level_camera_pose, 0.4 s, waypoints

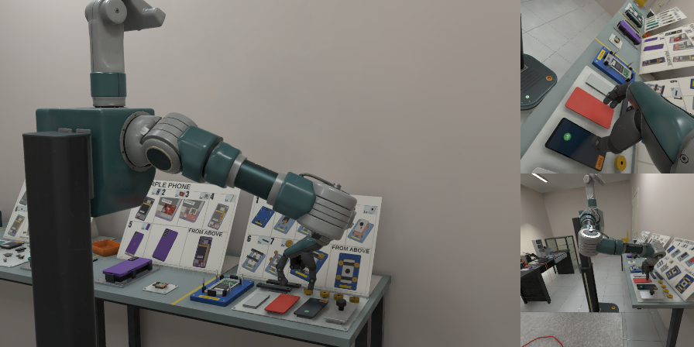R 97 492 1347, -1 100 0, -89 -1 46, 62, tips 15 8 124, 24 85 125, 6 85 125, -10 40 66, -22 39 59. Base. Camera 561, 0 14 99, 100 0 0
R524623587499600500411499546062t500500500i500500500m500500500r500500500l500500500 B500500500

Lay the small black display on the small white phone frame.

R533631581500600500411500546062
